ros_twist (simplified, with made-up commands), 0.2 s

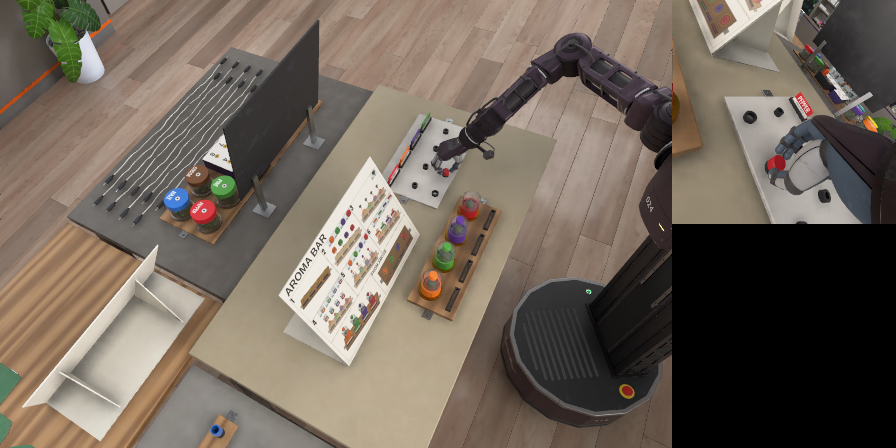R 500 -350 33, 0 1 -100, 100 -5 0, 20, tips 13 25 103, 19 57 105, 5 58 104, -8 34 55, -18 33 49. Base. Camera 798 572 1201, 3 -55 -83, -99 7 -8

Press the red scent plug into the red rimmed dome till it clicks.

twist: {linear: {x: -0.004, y: 0.000, z: -0.004}, angular: {x: 0.00, y: 0.00, z: 0.00}}
gripper: {position: 0.027}
thumb: {thumb_x: -0.008, thumb_y: -0.067, thumb_z: 0.012}
index: {index_x: 0.005, index_y: 0.030, index_z: 0.003}
middle: {middle_x: 0.000, middle_y: 0.026, middle_z: 0.008}
ring: {ring_x: -0.001, ring_y: 0.000, ring_z: 0.012}
little: {little_x: 0.000, little_y: 0.000, little_z: 0.011}
cmd_vel: {linear: {x: 0.000, y: 0.000}, angular: {z: 0.00}}
